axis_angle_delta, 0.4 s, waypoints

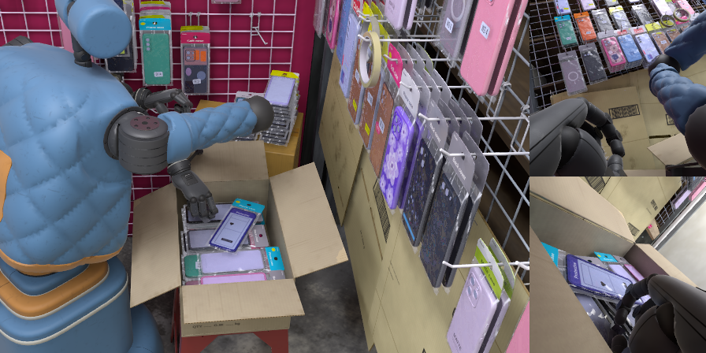R 378 -188 558, -5 -26 -96, -18 -95 26, 2, tips 17 34 106, 25 61 106, 6 44 66, -13 41 59. L 497 7 729, 23 -79 -57, -46 43 -78, 0, tips 17 -39 107, 24 -50 109, 6 -44 71, -13 -40 63. Camera -500 -1155 1684, 61 52 -60, 68 -73 6

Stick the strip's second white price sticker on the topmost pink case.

right position: 0.0 0.0 -0.7; rotation: 0.99 0.08 0.10 0.4; gripper: 0.0; thumb: 0.1 0.2 0.1; index: 0.0 -0.3 0.1; middle: 0.0 0.1 -0.2; ring: 0.0 0.1 -0.1
left position: 0.0 0.0 0.0; rotation: 0.95 0.30 0.06 0.1; thumb: 0.0 -0.1 0.0; index: 0.0 0.2 -0.1; middle: 0.0 0.0 0.0; ring: 0.0 0.0 0.0
